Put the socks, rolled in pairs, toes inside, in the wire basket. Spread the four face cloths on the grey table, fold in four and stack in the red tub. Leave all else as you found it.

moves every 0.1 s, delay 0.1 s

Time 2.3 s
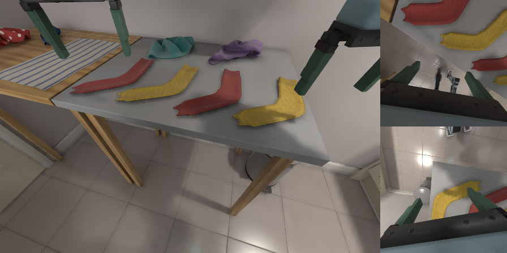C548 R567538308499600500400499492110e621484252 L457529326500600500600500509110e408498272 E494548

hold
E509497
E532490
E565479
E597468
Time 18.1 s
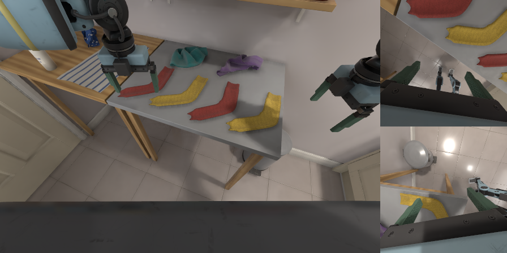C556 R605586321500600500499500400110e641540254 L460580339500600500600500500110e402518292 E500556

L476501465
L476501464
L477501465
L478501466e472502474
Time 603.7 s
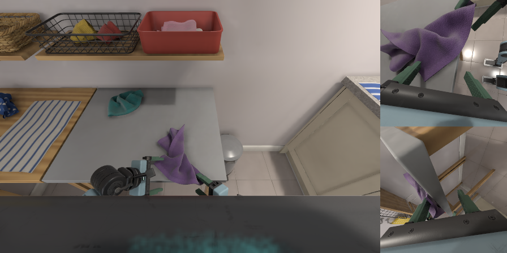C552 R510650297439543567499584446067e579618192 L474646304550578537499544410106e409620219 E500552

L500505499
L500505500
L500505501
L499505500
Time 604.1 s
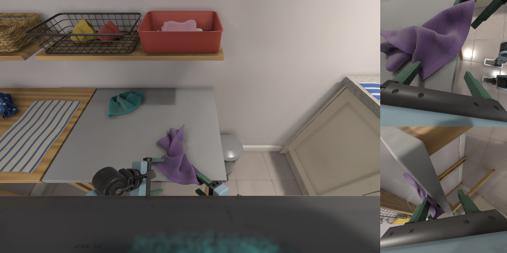C552 R510650297439543567499584446067e579618192 L474648304550578537499544410106e410620218 E500552

L499505500
R500500500500500500500 L500500500
L500499500499500500500
hold
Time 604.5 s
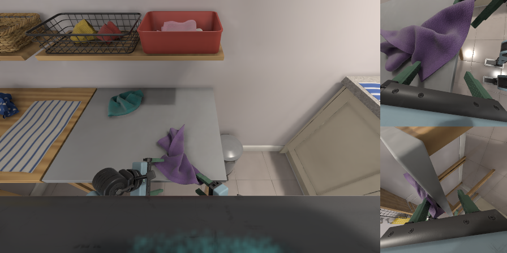C552 R510650297439542567499584446067e580618192 L474648304550578538499544410106e410620217 E500552

hold
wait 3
R501500500 L499500498
R503500500e498499497 L499501496
R506501499e498498496 L499501494
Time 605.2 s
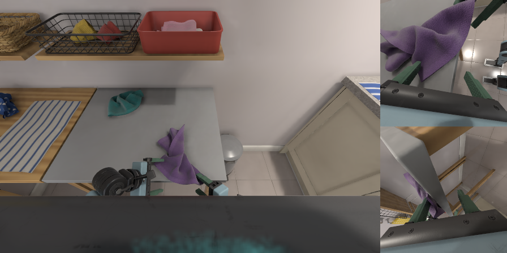C552 R510650297439542567499584446066e580618192 L474648304551578538499544410106e409620217 E500552

R507501498e501498496 L499500492
R510501498e505497496 L499500489
R512500498e506497496 L499500487
R512500497e507497496 L499501486
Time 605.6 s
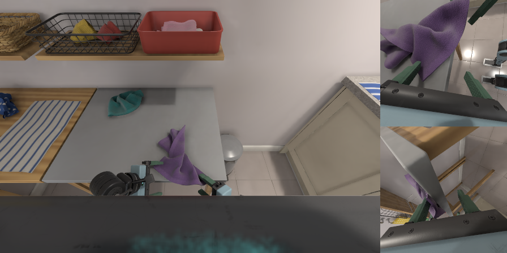C552 R514650297439542567499584446067e580617191 L474648301551578538499544410106e408619214 E500552

R513501497e508496496 L499501486
R513501498 L498500485
R513501498 L498501485
R513501497 L499501487
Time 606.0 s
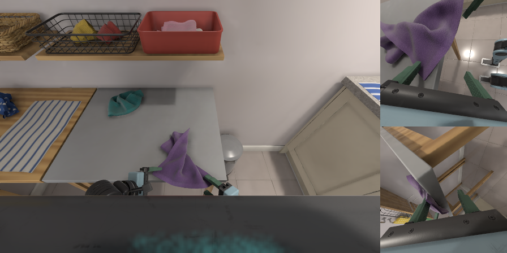C552 R519650296439542567499584446066e584615189 L473648294551578538499544410106e407617207 E500552

R512501497 L499501488
R510501498 L499501488
R508501499 L499501490
R506501499 L499501493
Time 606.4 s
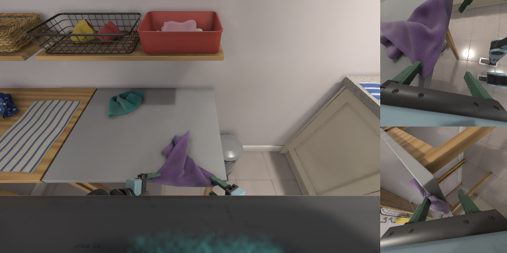C552 R524650295439542567499584446067e590613188 L472648289551578538499544410106e406615202 E500552

R504501499 L499501496
hold
hold
hold
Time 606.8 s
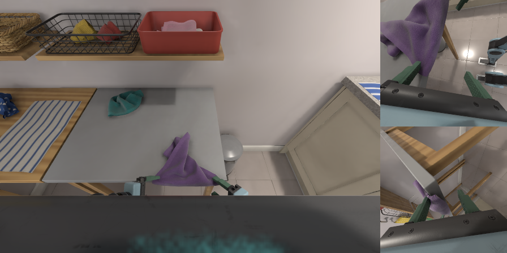C552 R526650294439542567499584446067e592612188 L472649287551577538499544410106e405614200 E500552

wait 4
R500501498 L500501498
R500501497 L500501497
R500501496 L500501496
R500501496 L500500496
R502500498 L500498498
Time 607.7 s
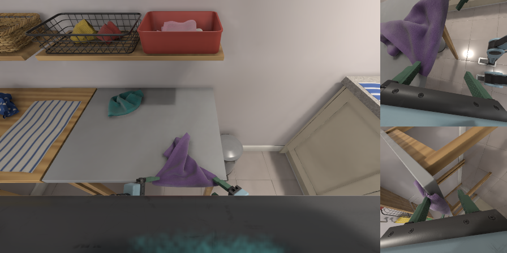C552 R526650293439542567499584446067e592612187 L472648285551577538499545410107e405613198 E500552

R503498502499500500500 L500495501
R504496504 L501493502
R505495506499500500493 L501493502500500500496
R505495507 L500496503501500500500
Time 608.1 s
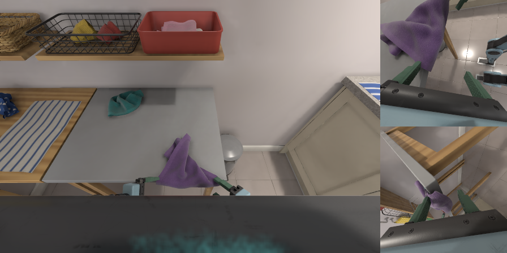C552 R527649293439543567499584446066e593611187 L472647285551578537499544410106e405613199 E500552

R504494509500500500489 L500499503502501500492e496499503
R503495509 L500500504504501499500e495498500
R503495508500500500494 L500499505506501498496e496497497
R502495505 L500499505507501499500e496496495
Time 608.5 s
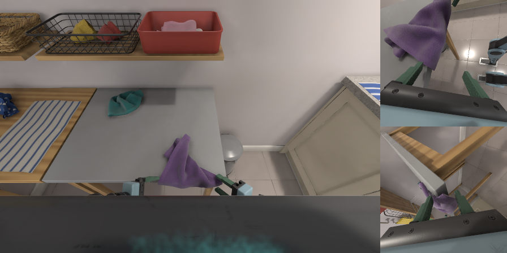C552 R529647297439543567499584445053e593612190 L472645286551576540498547412097e404613199 E500552

R501495503500500500495 L501499505508501499496
R500496500 L501500505509502498500
R500497498500500500494 L501500505509502498496
R500497497 L501499505508501498500
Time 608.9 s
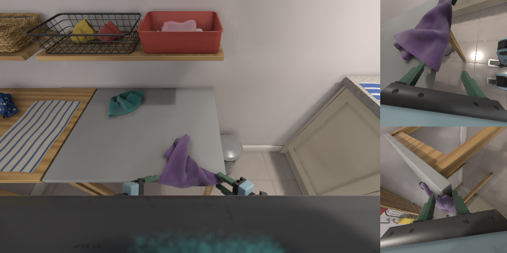C552 R530645298439543567499584445042e593613191 L472645289554569547498557418089e402611197 E500552

R500496497500500500492e501499498 L501499505508501499496
R500496498e501499498 L500499505508501499500
R500497498500500500495e500499498 L500500505507501498497
R500497498e499499498 L501500505507501498500
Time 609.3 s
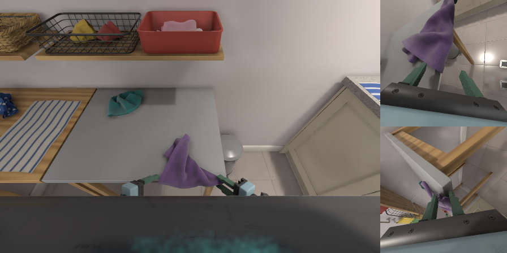C552 R530643297439543567499584445028e593612189 L473645291557562555498567426081e401610195 E500552

R500497498500500500494e500499497 L502501506507501499497
R500497498e500499498 L501502506507502499500
R500499498500500500494e500499498 L501502505508502498497e498499501
Re500499499 L501502505507501498500e502500498
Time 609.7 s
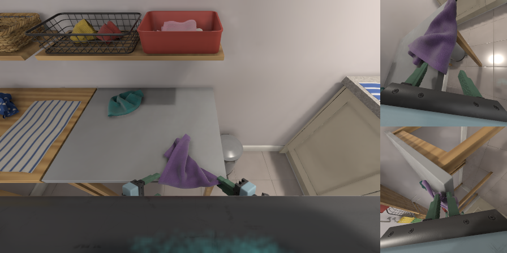C552 R530641296439543567499584445017e593612188 L473645294559554560498575434075e399609196 E500552

R500499499500500500496 L501501505506501499497e501500499
L501501504506501499500
R500500499 L500502503505500499497
L500502502503500499500
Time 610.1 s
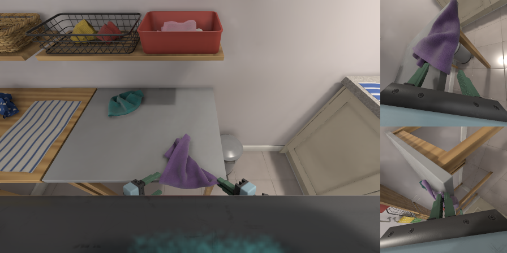C552 R530641296439543567499584445006e593612188 L474646296562546564499581442069e399609196 E500552

L500501501502501500500
hold
L500500500500500500500
hold
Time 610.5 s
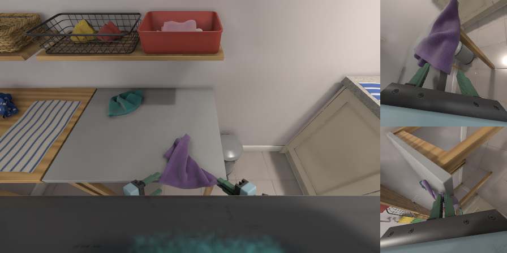C552 R530641296439543567499584445006e593612188 L474646296562544565499583445066e398609197 E500552

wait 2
L502501500
L505501499
L507501498501500500500
L509501497
